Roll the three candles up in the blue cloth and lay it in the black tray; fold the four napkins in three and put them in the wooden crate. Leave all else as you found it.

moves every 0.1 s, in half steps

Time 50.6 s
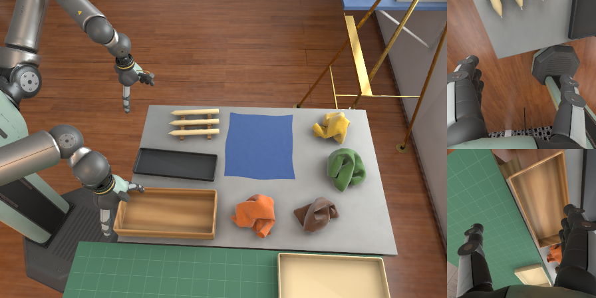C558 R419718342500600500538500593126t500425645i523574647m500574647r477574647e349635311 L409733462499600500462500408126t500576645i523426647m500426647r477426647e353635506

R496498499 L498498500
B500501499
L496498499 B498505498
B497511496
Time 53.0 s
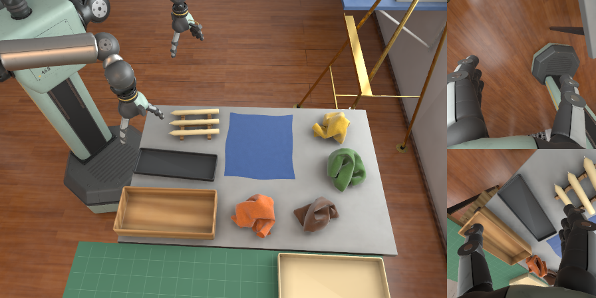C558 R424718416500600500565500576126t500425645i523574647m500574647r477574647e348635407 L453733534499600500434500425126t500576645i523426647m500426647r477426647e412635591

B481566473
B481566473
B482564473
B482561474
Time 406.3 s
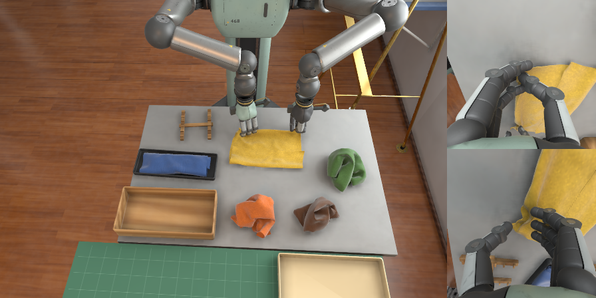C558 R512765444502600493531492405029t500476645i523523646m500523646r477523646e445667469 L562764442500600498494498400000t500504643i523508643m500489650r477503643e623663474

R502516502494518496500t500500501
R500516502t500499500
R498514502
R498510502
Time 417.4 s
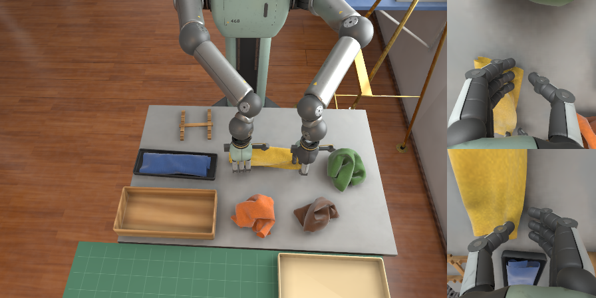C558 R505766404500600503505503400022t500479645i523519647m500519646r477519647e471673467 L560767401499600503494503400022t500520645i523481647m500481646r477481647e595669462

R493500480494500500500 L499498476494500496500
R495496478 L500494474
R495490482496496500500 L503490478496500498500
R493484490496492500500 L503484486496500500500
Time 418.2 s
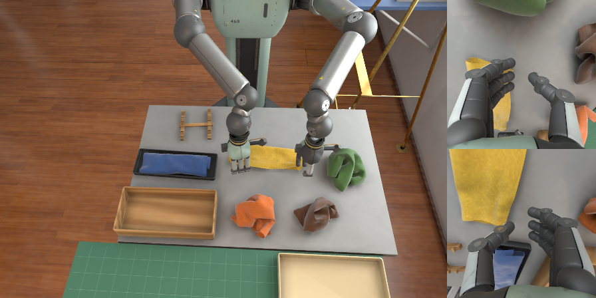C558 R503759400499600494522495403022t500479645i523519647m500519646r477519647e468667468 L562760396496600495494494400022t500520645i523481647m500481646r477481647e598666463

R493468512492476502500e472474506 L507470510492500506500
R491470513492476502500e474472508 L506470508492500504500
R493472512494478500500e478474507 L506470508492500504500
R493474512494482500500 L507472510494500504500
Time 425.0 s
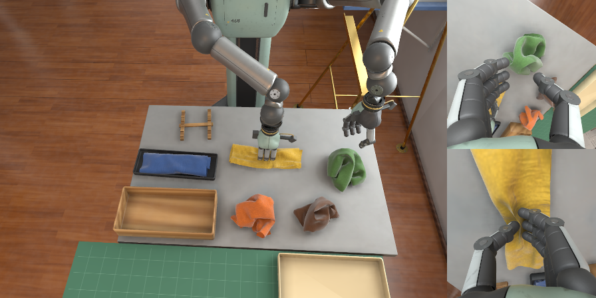C558 R530769414499600494488494401002t500488645i523503647m500508648r477506647e480674468 L601730406499600492529492405039t500529645i523472647m500472646r477472647e625651482

Rt500505500m500493499r500494500
Rt500502499i500498499m500497498r500499499
Rt500508497i500495498m500493497r500496498
Rt500514494i500492497m500490496r500493497
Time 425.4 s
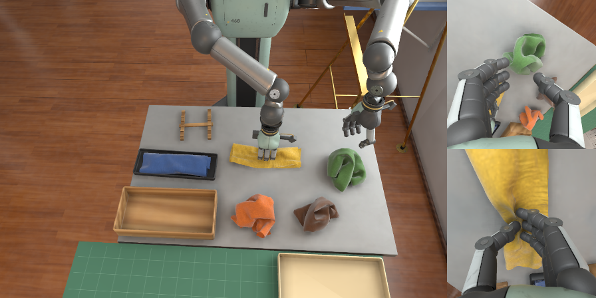C558 R531769414499600494488493401000t500490645i523500646m500508648r477502646e480674468 L601730406499600492529492405039t500529645i523472647m500472646r477472647e625651481

Rt500517492i500491496m500488495r500492496
hold
hold
hold
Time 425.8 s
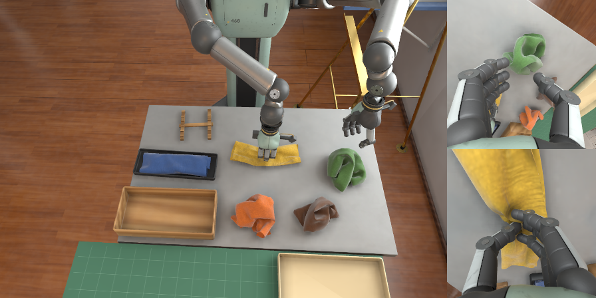C558 R531769414499600493488493401000t500491645i523494643m500509648r477496643e480674468 L601730406499600492529492405039t500529645i523472647m500472646r477472647e625651482

Rr500498500
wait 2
R496500502
R496498502
R498492502
R498486504m500486494
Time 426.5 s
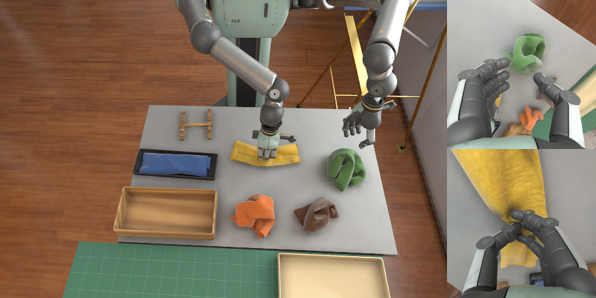C558 R530768414499600494488493401000t500492644i523493643m500509648r477495644e480673468 L601731405499600492529492405039t500529645i523472647m500472646r477472647e625651482

R498482504m500485494
R496482502
R498482502
R498482502
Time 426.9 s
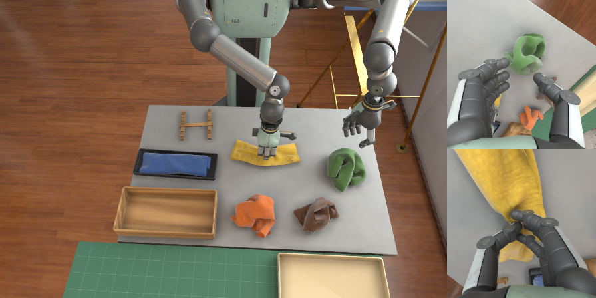C558 R530765414499600493488493401000t500493644i523493643m500510648r477495643e479671468 L601730406499600492529492405039t500529645i523472647m500472646r477472647e626651482

R498480504
R498480504
R498482502
R498486502
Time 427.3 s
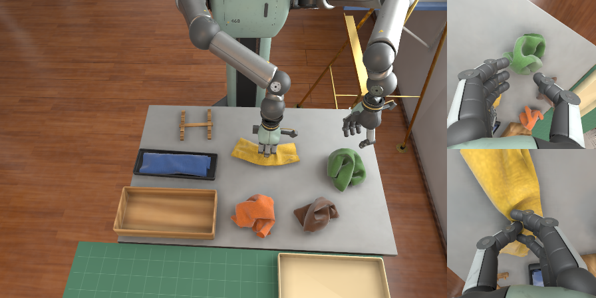C558 R530761414499600493488493401000t500493644i523493643m500510648r477495643e479669469 L601730406499600492529492405039t500529645i523472647m500472646r477472647e626651482

R498490504
R498492504
hold
hold
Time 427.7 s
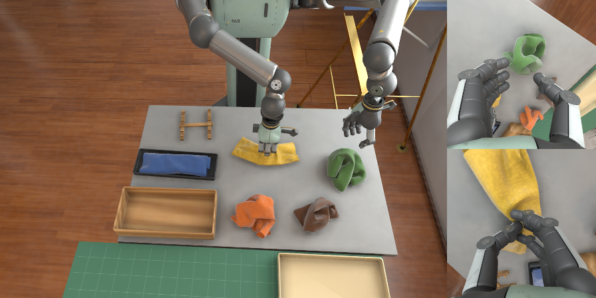C558 R530760414499600493488493401000t500493644i523493643m500510648r477495643e479669469 L601730406499600492529492405039t500529645i523472647m500472646r477472647e626651482

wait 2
R498500506
R499502510500496500500
R497506516500494500500
R497508518498494500500
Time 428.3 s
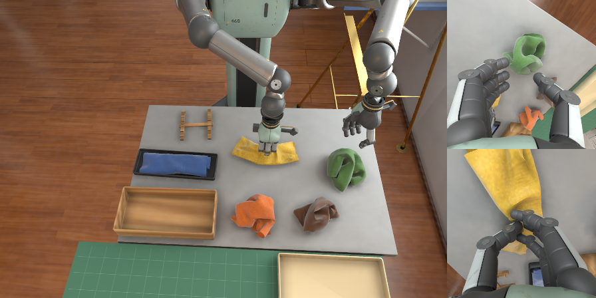C558 R531760415499600493490493401000t500493644i523493643m500510648r477495643e478669469 L601730406499600492529492405039t500529645i523472647m500472646r477472647e626651482

R497508522498492498500
R499510524500490498500
R499510524500492500500
R499510524500492500500
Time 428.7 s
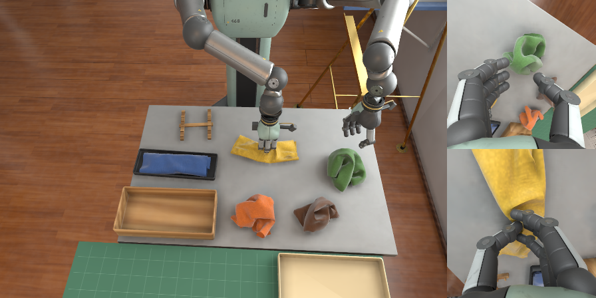C558 R531763420500600493497493400000t500493644i523493643m500510648r477495643e474669468 L601730406499600492529492405039t500529645i523472647m500472646r477472647e626651482

R499510524500492500500
R500508526500494500500
R500508526500494500500e498498500
R497508524500494500500
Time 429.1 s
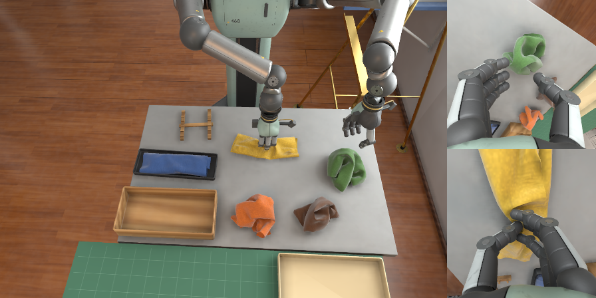C558 R531765425500600492502492400000t500493644i523493643m500510648r477495643e472668468 L601730406499600492529492405039t500529645i523472647m500472646r477472647e626651482

R498508526500494500500
R500506526500494500500
R499504524
R499502520500496500500
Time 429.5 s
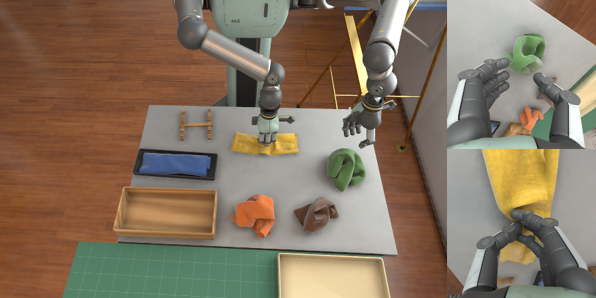C558 R531767430500600492506492400000t500493644i523493643m500510648r477495643e470668467 L601730406499600492529492405039t500529645i523472647m500472646r477472647e626651482

R499502518
R499500514500498500500
hold
hold
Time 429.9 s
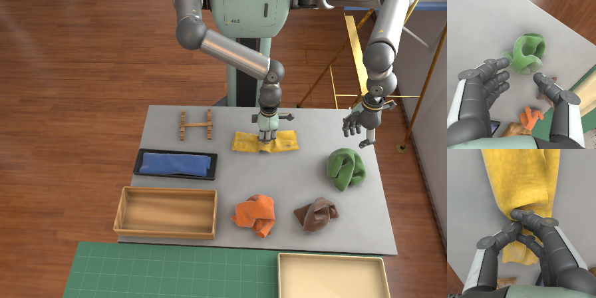C558 R531767432500600492508492401000t500493644i523493643m500510648r477495643e469668467 L601730406499600492529492405039t500529645i523472647m500472646r477472647e626651482

hold
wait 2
R498500502502498500500
Rt500509495i500504501m500489495r500504500
R500502504t500504498i500509503m500493497r500507502
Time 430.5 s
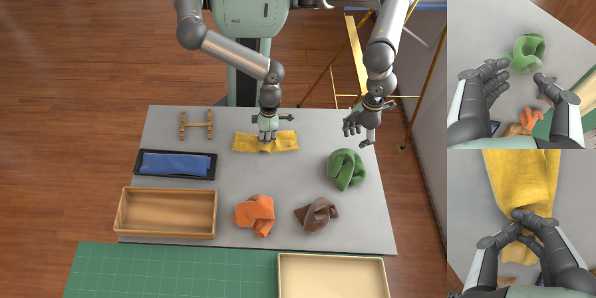C558 R531767432500600493508493401000t500493644i523494643m500510648r477497643e469669467 L601730406499600492529492405039t500529645i523472647m500472646r477472647e626651482

R500502504502500500500t500496501i500516504m500499498r500514503
Rt500498501i500511503m500497498r500509503
R498500502502500500500t500495501i500510502m500500498r500509502
R498502502i500504501m500499499r500503501
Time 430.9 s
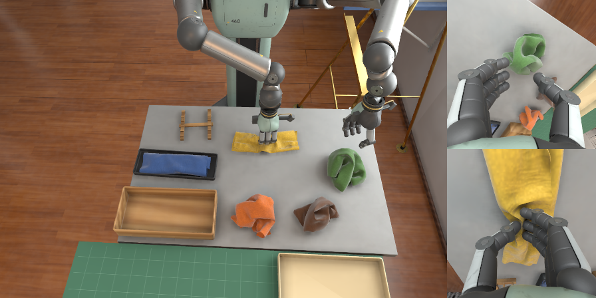C558 R532768433500600495508495400002t500490645i523508647m500509646r477508647e470669467 L601730406499600492529492405039t500529645i523472647m500472646r477472647e626651482

Rt500493500i500506500m500503499r500505500
Rt500498500i500502500m500501500r500502500
R498498502t500497500i500504500m500505500r500505500
Rt500495500i500507500m500507501r500507500
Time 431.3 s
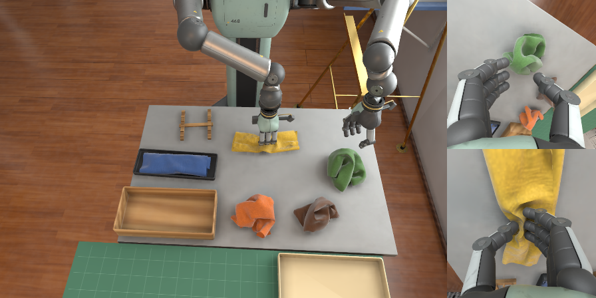C558 R531768433500600495508495400009t500486645i523512647m500512646r477512647e470669467 L601730406499600492529492405039t500529645i523472647m500472646r477472647e626651482

Rt500491500i500510500m500510501r500510500
Rt500490500i500510500m500510500r500510500
Ri500507500m500507500
hold
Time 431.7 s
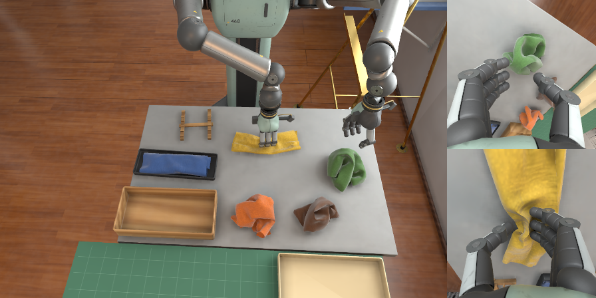C558 R531768433500600495508495400028t500476645i523522647m500522647r477522646e470669467 L601730406499600492529492405039t500529645i523472647m500472646r477472647e626651482

hold
Ri500501500m500501500r500501500
Rt500496500i500504500m500504500r500504500
hold
hold
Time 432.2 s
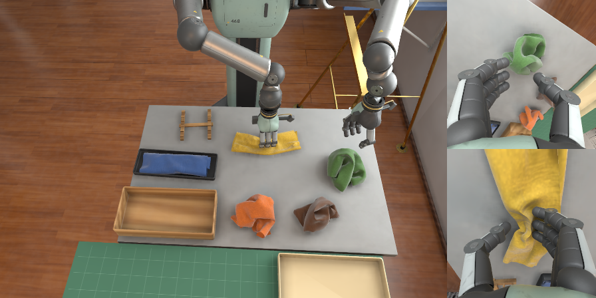C558 R531768433500600495508495400036t500472645i523526647m500526647r477526647e470669467 L601730406499600492529492405039t500529645i523472647m500472646r477472647e626651482

Ri500501500m500501500r500501500
hold
Rt500499500i500501500m500501500r500501500
Rt500497500i500503500m500503500r500503500
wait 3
Rt500497500i500503500m500503500r500503500
hold
Ri500502500
hold
Rt500498500i500502500m500502500r500502500
hold
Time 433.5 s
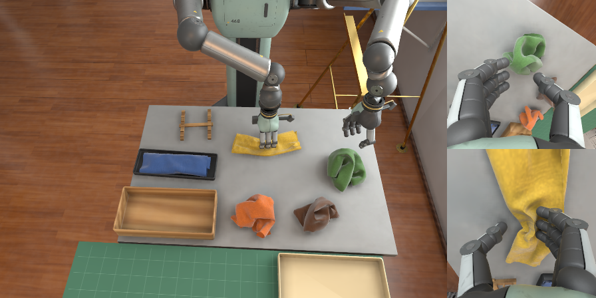C558 R531768433500600495508495400049t500466645i523533647m500533647r477532647e470669467 L601730406499600492529492405039t500529645i523472647m500472646r477472647e626651482

Ri500501500m500501500
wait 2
R496488502502494500500 L491500511500502500500t500501500i500499500m500499500r500499500
R494474502504490500500 L483504519500504500500
R492462502506484500500 L478508527502506500500t500503500i500497500m500497500r500497500
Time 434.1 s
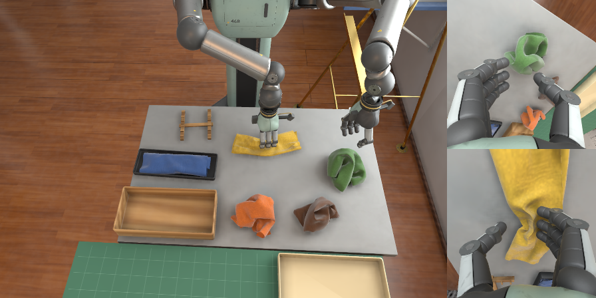C558 R531766433500600496512496401050t500466645i523533647m500533647r477533647e469668467 L600731407499600492527492404040t500530645i523472647m500472646r477472647e626651482

R488460505508478500500 L474510530502508500500r500498500e500498502
R486468505506470500500 L475510525502508500500e496494500
R484482505502464500500 L479508519502506500500e494494498
R482490503500462500500 L481508515502504500500r500499500
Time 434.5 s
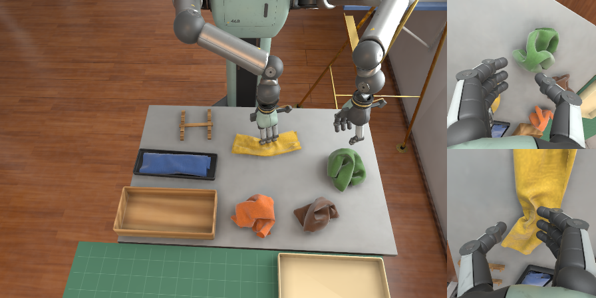C558 R529759433500600500533500406050t500466645i523533647m500533647r477533647e467663469 L595734412499600494522494403045t500532645i523469647m500470646r477470647e627650484

R482492503500464500500e494484504 L483508513502504500500
R484492505500462500500e494480506 L483508513502504500500
R484492507500462500500e494482506 L485506515502504500500t500501500i500499500m500499500
R482492505500464500500 L485506515
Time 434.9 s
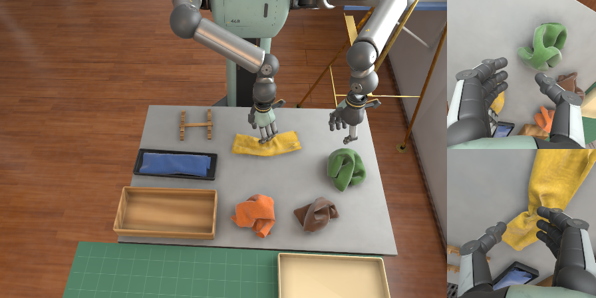C558 R526758434500600500556500417050t500466645i523533647m500533647r477533647e465659470 L592735414499600495520495402045t500532645i523469647m500469646r477469647e627650483

R482492503500464500500 L483506513502504500500
R482492505500462500500 L483506513
R482492505500462500500 L483506513502504498500t500501500m500499500r500499500
R482492505500462500500 L485506515502504498500
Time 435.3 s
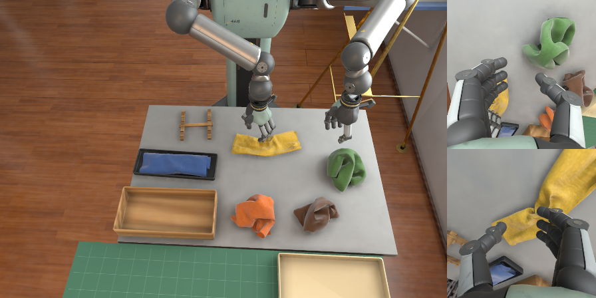C558 R522757434500600500579500438050t500466645i523533647m500533647r477533647e463655471 L589737417500600496517496401046t500533645i523469647m500469646r477469647e626651483

R484492505500464500500 L485506515502504500500
R484492505500464500500 L483508515502504500500
R484492505500464500500e494484506 L483508513502504500500t500501500i500499500r500499500
R482492503500462500500e494480508 L483506513502504500500
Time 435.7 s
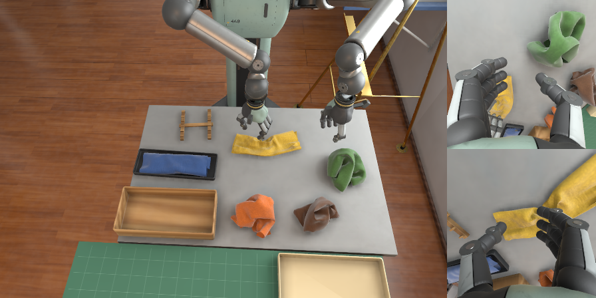C558 R519755435500600500593500463050t500466645i523533647m500533647r477533647e460652472 L585740420500600498514498401047t500533645i523468647m500468646r477468647e626651482

R482492505502462500500e494484508 L483506513500504500500
R484492505502464500500e494488506 L483508515500504500500
R486492505500464498500e494488506 L483506515502504500500t500501500i500499500m500499500r500499500
R486494505500464500500 L483506513502504500500
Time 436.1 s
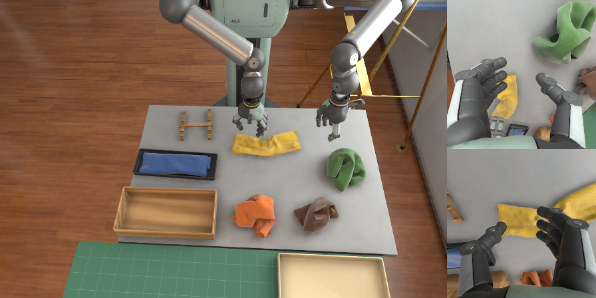C558 R516754435500600500599500487050t500466645i523533647m500533647r477533647e459648474 L583741422500600498511498401048t500534645i523468647m500468646r477468647e626652481

R486494505500464500500 L481508513502504500500
R488494505500462500500 L481508513502504500500
R488496505500462500500 L481506513500504500500
R488496505500462500500 L481506515
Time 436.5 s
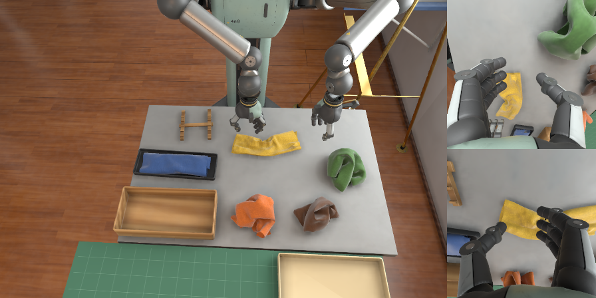C558 R513753436500600500598500519050t500466645i523533647m500533647r477533647e458646476 L578743425500600500508500400049t500534645i523467647m500467646r477467647e625652480

R488496505500464498500 L481506515500502500500
R490496505500464498500 L479508515500504500500
R490498505500462500500e506486508 L477508515
R490498505500462500500 L479508515500502500500
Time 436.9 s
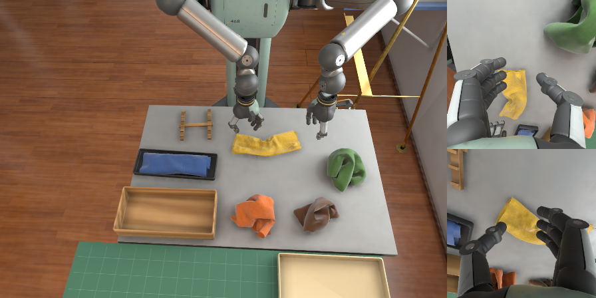C558 R511753437500600500589500545050t500466645i523533647m500533647r477533647e457643477 L574745428500600500506500400049t500534645i523467647m500467646r477467647e624653480

R492498504500464500500 L481508515500502500500
R492498504500464500500 L479508513500504500500
R492498504500462500500e494506496 L477506513
R492498504500462500500e492508494 L477506515500502500500
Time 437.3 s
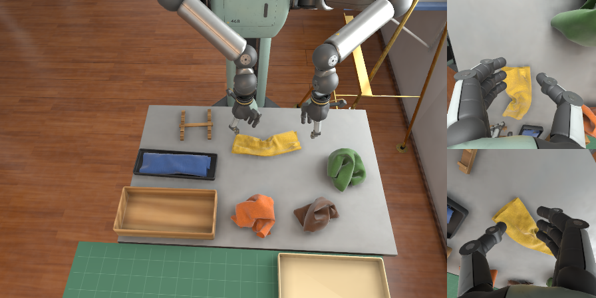C558 R510753437500600500573500569050t500466645i523533647m500533647r477533647e457642478 L570747431500600500503500400049t500534645i523467647m500467646r477467647e623654478

R492500504500464500500e498500500 L477508515500502500500
R494498504500464500500e498500500 L479508515500504500500
R494498506500462500500e490508497 L479508515
R492498504500464498500 L479506513500502500500
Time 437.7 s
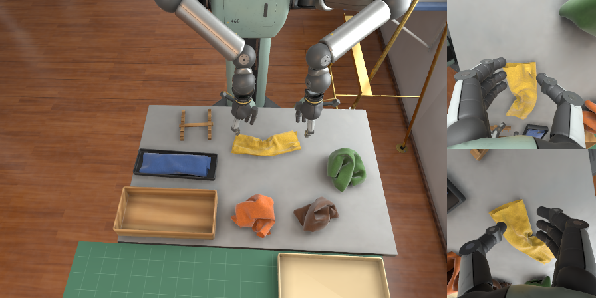C558 R509753438500600500551500586050t500466645i523533647m500533647r477533647e455642478 L566749434500600500501500400049t500534645i523467647m500467646r477467647e621654477

R492498504500464498500 L479508513500504500500
R492498504500462500500 L477508515e488498493
R494498504500462500500e500502498 L477506515500502500500
R494498504500466500500e492510494 L481506513500502500500
